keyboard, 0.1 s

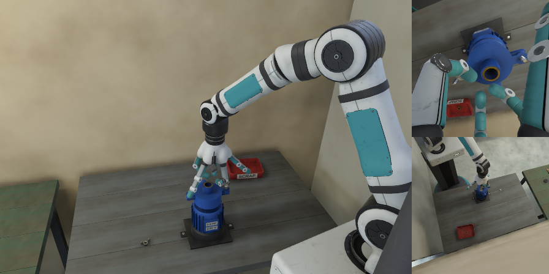R 32 659 824, 0 100 0, -53 0 85, 27, tips 0 -21 133, 110 -35 132, 13 17 133, -13 18 133, -111 -36 131. Base. Camera 890, 0 52 86, 100 -1 0

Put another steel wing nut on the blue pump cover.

> a26 r1 s7 e2
